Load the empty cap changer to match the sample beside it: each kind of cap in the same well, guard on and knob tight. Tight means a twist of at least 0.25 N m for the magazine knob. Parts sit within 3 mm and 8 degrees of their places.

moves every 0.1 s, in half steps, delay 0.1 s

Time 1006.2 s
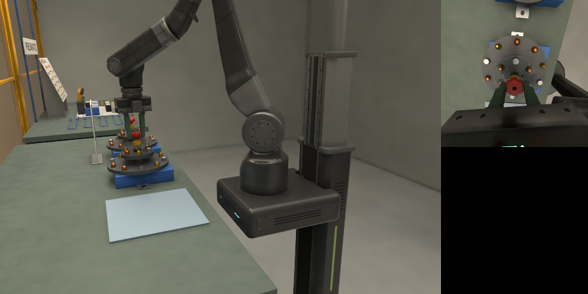C516 R428564527500600499595500532034e495449496

R502498498502612500500
R502498498500612500500
R502498498500612500500
R502498500500612500500
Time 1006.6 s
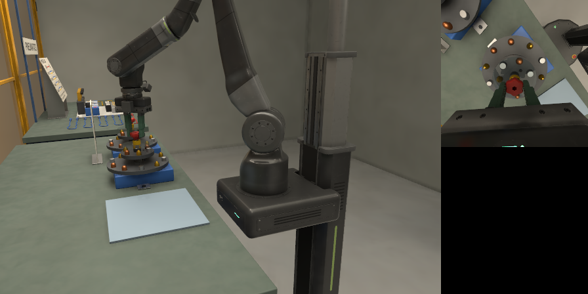C516 R428564527500600500588500452034e495449496

R502498500500612500500
R502498498500612500500
R502498498500612500500
R502498498500612500500
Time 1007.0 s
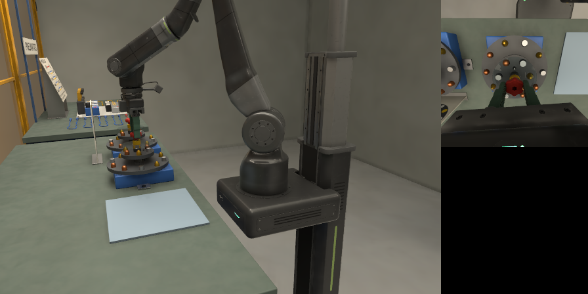C516 R428564527500600500524500403034e495449496

R502498498500612500500
R502498498500612500500
R502498498500612500500
R502498498500612500500
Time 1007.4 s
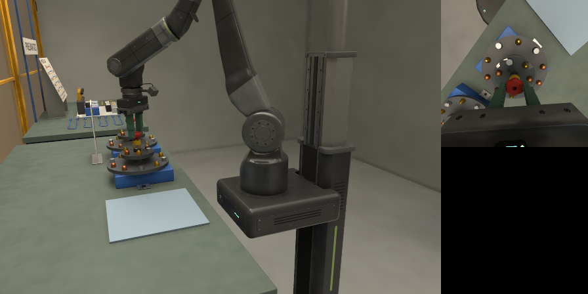C516 R428564527500600500445500416034e495449496

R502498498500612500500
R502498498500612500500
R502496498500612500500
R502496498500612500500
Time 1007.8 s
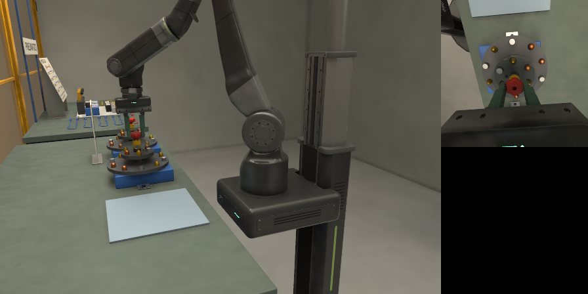C516 R428565527500600500401500483034e495449496

R502496498500612500500
R502496498500612500500
R502496498500612500500
R502496498500612500500
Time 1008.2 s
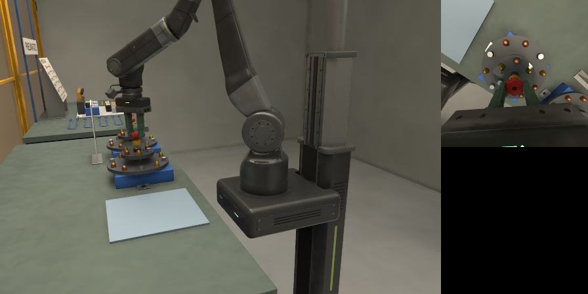C516 R428565527500600500421500561034e495449496

R502496498500606500515
R500496498500582502513
R500496498500552502500
R500496498500524500500
